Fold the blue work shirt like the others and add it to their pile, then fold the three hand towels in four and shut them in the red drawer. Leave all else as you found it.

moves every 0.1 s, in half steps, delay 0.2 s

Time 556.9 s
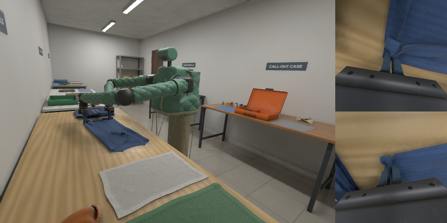C513 R369610608499600500566501425008e338533727 L329610573500600500566500425006e436536508

R515430487504500502500e488474475 L519428488504500504500e510472483
R515432485504500504500 L519430486504500504500
R518432480506500505500 L522432480506500505500
R522434476506500505500 L524434476506500505500
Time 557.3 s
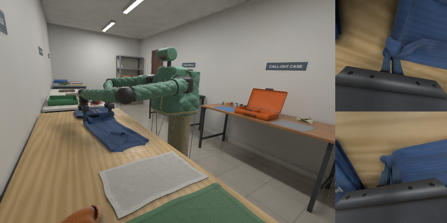C513 R371600606498600502566503425008e336529724 L331600571498600502566503425006e439532503

R525438472506500505500 L525438474506500505500
R529438471506500505500 L527436472506500505500e529480469
R529440471505500507500 L529440473506500505500e529484471
R531442471507500507500 L531440469506500505500e529484471
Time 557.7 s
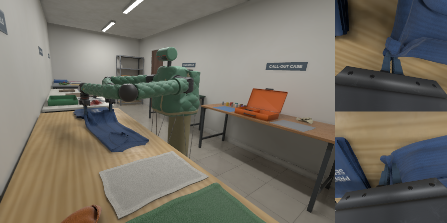C513 R375586601494600506566508425008e333525714 L336587566494600505566508425006e446527495

R533446467508500505500 L533446467508500505500
R536450463506500505500e487478426 L533450465508500505500
R536452459506500505500 L536452461506500505500
R540458458506500505500 L540456458506500505500
